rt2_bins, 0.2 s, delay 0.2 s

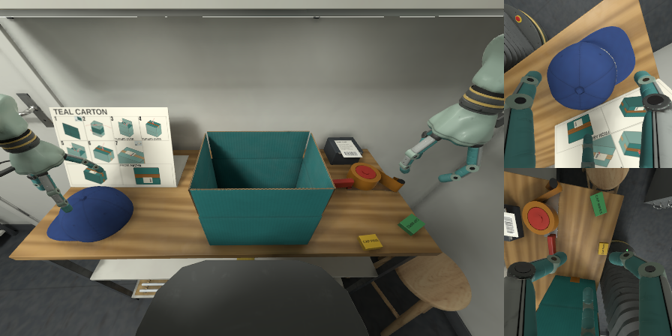R 419 -410 1062, 0 1 -100, -94 34 0, 72, tips 0 -44 147, 38 22 147, -38 22 146. L 442 529 956, 0 0 -100, 0 100 0, 142, tips 0 82 147, 71 -41 147, -71 -41 147. Base. Head 0 45. Camera 106 1 1366, 71 0 -71, 0 -100 0

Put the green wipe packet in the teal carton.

0 125 102 106 128 130 119 109 128 128 128 129 128 128 127 129 128 128 128 128 128 128 128 0 128 128 128 128 128 128 128 128 128 128 128 128 128 128
